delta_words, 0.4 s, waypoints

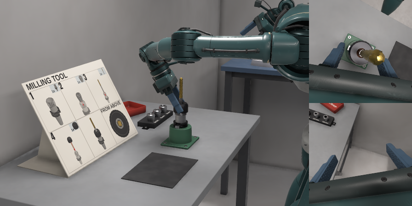R 377 306 2022, -71 67 24, -1 -34 94, 110. L 89 469 1598, 49 87 -9, -18 0 -98, 68. Base. Camera 599, 0 28 96, 100 0 0

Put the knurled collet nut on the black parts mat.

R right 0 tipaway 0 L up 1 cw 36 tipleft 1 close 30 B500500500
